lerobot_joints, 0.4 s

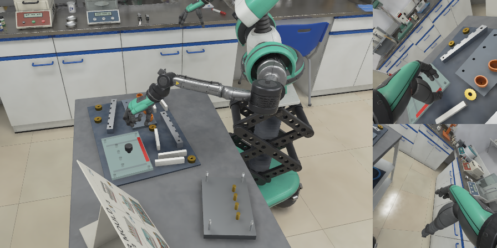R joints 15 79 39 137 86 -98 40, 390 -308 207, 0 0 -100, 100 0 0, 96, tips 15 -12 123, 21 106 124, 4 106 125, -13 107 122, -28 104 102. L joints -31 104 45 102 79 -54 34, 579 399 90, 2 0 -100, -100 -9 -2, 36, tips 15 -22 125, 24 -72 125, 6 -73 125, -10 -40 66, -21 -39 59. Torso joints 162. Base. Camera 398 1368 844, 0 -79 -61, -100 -2 3
{"right_j1.pos": 15.1, "right_j2.pos": 79.2, "right_j3.pos": 38.7, "right_j4.pos": 137.3, "right_j5.pos": 86.0, "right_j6.pos": -98.5, "right_j7.pos": 40.5, "right_grip.pos": 100, "right_thumb_x.pos": 15.0, "right_thumb_y.pos": -12.0, "right_thumb_z.pos": 123.1, "right_index_x.pos": 21.1, "right_index_y.pos": 105.6, "right_index_z.pos": 124.2, "right_middle_x.pos": 4.0, "right_middle_y.pos": 106.3, "right_middle_z.pos": 125.3, "right_ring_x.pos": -12.5, "right_ring_y.pos": 106.7, "right_ring_z.pos": 121.6, "right_little_x.pos": -28.1, "right_little_y.pos": 104.4, "right_little_z.pos": 102.2, "left_j1.pos": -30.9, "left_j2.pos": 103.9, "left_j3.pos": 45.1, "left_j4.pos": 102.3, "left_j5.pos": 79.4, "left_j6.pos": -54.4, "left_j7.pos": 33.7, "left_grip.pos": 37, "left_thumb_x.pos": 14.7, "left_thumb_y.pos": -21.7, "left_thumb_z.pos": 124.7, "left_index_x.pos": 24.1, "left_index_y.pos": -72.1, "left_index_z.pos": 125.1, "left_middle_x.pos": 6.2, "left_middle_y.pos": -72.6, "left_middle_z.pos": 125.3, "left_ring_x.pos": -9.9, "left_ring_y.pos": -40.1, "left_ring_z.pos": 66.0, "left_little_x.pos": -21.4, "left_little_y.pos": -38.8, "left_little_z.pos": 59.2, "t1.pos": 162.1, "forward.pos": 0.0, "left.pos": 0.0, "turn_left.pos": 0.0}

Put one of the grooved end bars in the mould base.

{"right_j1.pos": 15.2, "right_j2.pos": 79.2, "right_j3.pos": 38.7, "right_j4.pos": 137.2, "right_j5.pos": 86.1, "right_j6.pos": -98.5, "right_j7.pos": 40.4, "right_grip.pos": 100, "right_thumb_x.pos": 14.9, "right_thumb_y.pos": -12.0, "right_thumb_z.pos": 123.1, "right_index_x.pos": 21.1, "right_index_y.pos": 105.6, "right_index_z.pos": 124.3, "right_middle_x.pos": 3.9, "right_middle_y.pos": 106.3, "right_middle_z.pos": 125.3, "right_ring_x.pos": -12.6, "right_ring_y.pos": 106.7, "right_ring_z.pos": 121.6, "right_little_x.pos": -28.1, "right_little_y.pos": 104.3, "right_little_z.pos": 102.2, "left_j1.pos": -42.8, "left_j2.pos": 124.8, "left_j3.pos": 49.9, "left_j4.pos": 89.1, "left_j5.pos": 84.0, "left_j6.pos": -48.6, "left_j7.pos": 42.9, "left_grip.pos": 37, "left_thumb_x.pos": 14.8, "left_thumb_y.pos": -21.7, "left_thumb_z.pos": 124.8, "left_index_x.pos": 24.1, "left_index_y.pos": -72.1, "left_index_z.pos": 125.1, "left_middle_x.pos": 6.2, "left_middle_y.pos": -71.9, "left_middle_z.pos": 125.2, "left_ring_x.pos": -9.8, "left_ring_y.pos": -40.2, "left_ring_z.pos": 65.7, "left_little_x.pos": -21.2, "left_little_y.pos": -38.6, "left_little_z.pos": 58.9, "t1.pos": 161.8, "forward.pos": 0.0, "left.pos": -0.1, "turn_left.pos": 0.0}
